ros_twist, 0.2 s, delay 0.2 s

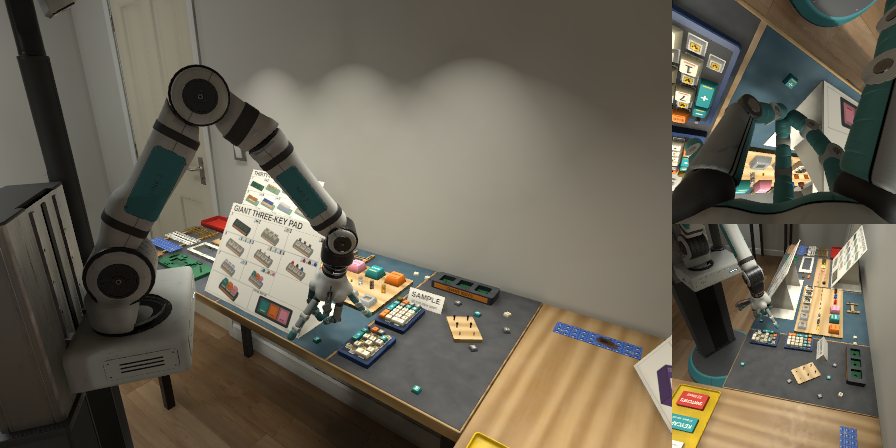R 474 78 67, -12 21 -97, -23 95 24, 2, tips 0 -8 143, 111 -36 130, 7 8 144, -6 7 144, -109 -35 133. Base. Camera 255 -787 644, 26 90 -34, 96 -29 -2

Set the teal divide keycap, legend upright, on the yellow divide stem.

twist: {linear: {x: -0.028, y: 0.012, z: -0.043}, angular: {x: 0.22, y: -0.01, z: 0.32}}
gripper: {position: 0.010}
thumb: {thumb_x: 0.000, thumb_y: -0.026, thumb_z: 0.013}
index: {index_x: 0.012, index_y: -0.004, index_z: -0.006}
middle: {middle_x: 0.010, middle_y: 0.014, middle_z: 0.010}
ring: {ring_x: -0.015, ring_y: 0.021, ring_z: 0.014}
little: {little_x: -0.002, little_y: -0.003, little_z: -0.002}
cmd_vel: {linear: {x: 0.000, y: 0.000}, angular: {z: 0.00}}
